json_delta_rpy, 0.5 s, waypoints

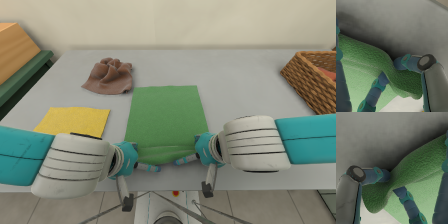R 267 -101 18, 25 11 -96, 88 39 27, 8, tips 0 -12 119, 84 0 117, 0 9 117, -84 0 118. L 244 106 16, 26 -8 -96, -90 33 -28, 6, tips 0 12 119, 84 0 118, 0 -7 117, -83 0 118. Base. Head 0 54. Camera 148 0 395, 58 0 -81, 0 -100 0

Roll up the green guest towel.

{"right": {"position": {"x": -2.0, "y": -2.0, "z": -2.0}, "rotation": {"roll": 1.0, "pitch": -2.9, "yaw": 0.0}, "grip": 0.00, "thumb": {"thumb_x": 0.0, "thumb_y": 17.5, "thumb_z": -9.5}, "index": {"index_x": -6.5, "index_y": 0.0, "index_z": 3.8}, "middle": {"middle_x": 0.0, "middle_y": -23.9, "middle_z": -15.8}, "ring": {"ring_x": 5.4, "ring_y": 0.0, "ring_z": 2.6}}, "left": {"position": {"x": -2.0, "y": 2.0, "z": -2.0}, "rotation": {"roll": -1.1, "pitch": -3.0, "yaw": 0.0}, "grip": 0.00, "thumb": {"thumb_x": 0.0, "thumb_y": -10.1, "thumb_z": -2.9}, "index": {"index_x": -7.9, "index_y": 0.0, "index_z": 3.9}, "middle": {"middle_x": 0.0, "middle_y": 10.4, "middle_z": -2.7}, "ring": {"ring_x": 7.7, "ring_y": 0.0, "ring_z": 3.1}}}
